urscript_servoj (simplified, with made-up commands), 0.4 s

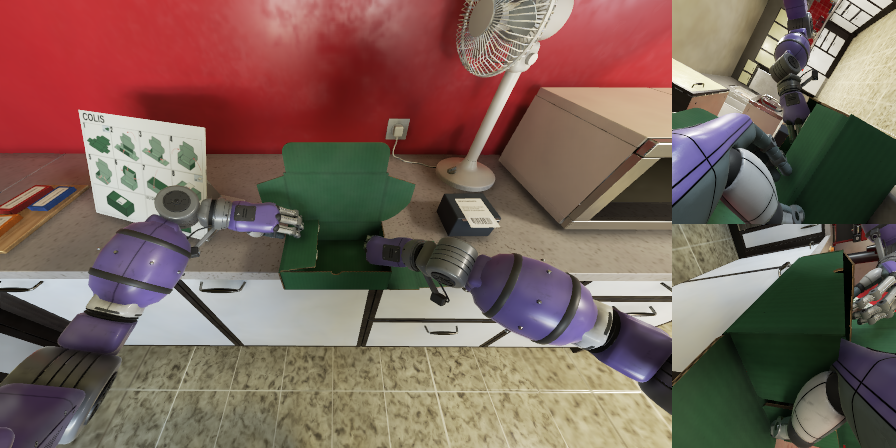R joints 50 51 -59 113 34 -32 -39, 497 -112 907, 73 -7 -68, 8 100 -2, 0, tips 12 33 125, 20 45 124, 4 48 123, -13 48 121. L joints 42 33 -15 93 96 -74 -89, 489 115 980, 37 -46 -80, 19 89 -42, 34, tips 15 -22 124, 20 -69 125, 4 -72 126, -12 -73 122. Torso joints 492. Base. Head 0 46. Camera 131 1 1386, 69 0 -72, 0 -100 0
right: servoj([0.8658, 0.8863, -1.0268, 1.9647, 0.5871, -0.5640, -0.6756])
right: rq_move(255)
right: set_thumb([0.012, 0.033, 0.125])
right: set_index([0.020, 0.045, 0.124])
right: set_middle([0.004, 0.048, 0.123])
right: set_ring([-0.013, 0.048, 0.121])
left: servoj([0.7299, 0.5672, -0.2627, 1.6271, 1.6834, -1.2960, -1.5494])
left: rq_move(165)
left: set_thumb([0.015, -0.022, 0.124])
left: set_index([0.020, -0.069, 0.125])
left: set_middle([0.004, -0.072, 0.126])
left: set_ring([-0.012, -0.073, 0.122])
set_torso([0.492])
set_base([0.000, 0.000, 0.0000])
set_head([-0.0001, 0.8050])

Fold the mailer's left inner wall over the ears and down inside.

right: servoj([0.8516, 0.8824, -1.0337, 1.9376, 0.5754, -0.5364, -0.6846])
right: set_thumb([0.016, 0.052, 0.119])
right: set_index([0.020, 0.039, 0.122])
right: set_middle([0.004, 0.047, 0.123])
right: set_ring([-0.012, 0.046, 0.120])
left: servoj([0.7429, 0.5940, -0.3814, 1.7787, 1.3719, -1.2032, -1.3151])
left: rq_move(161)
left: set_thumb([0.015, -0.023, 0.124])
left: set_index([0.021, -0.074, 0.126])
left: set_middle([0.004, -0.072, 0.125])
left: set_ring([-0.012, -0.070, 0.122])
set_torso([0.491])
set_base([0.000, 0.000, 0.0004])
